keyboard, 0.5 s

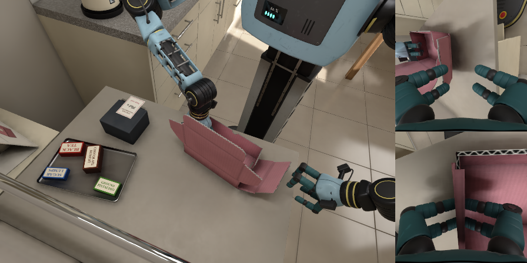R 32 650 436, 0 100 0, 79 0 -62, 3, tips 19 -10 105, 19 9 105, -19 10 105, -19 -10 105. L 303 585 236, -54 74 41, 59 68 -44, 40, tips 19 28 112, 19 -28 112, -19 -28 112, -19 28 113. Base. Camera 666, 4 81 58, 100 -5 0

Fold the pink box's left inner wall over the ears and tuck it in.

R> x3 L> a62 f15 w48 i1 j2
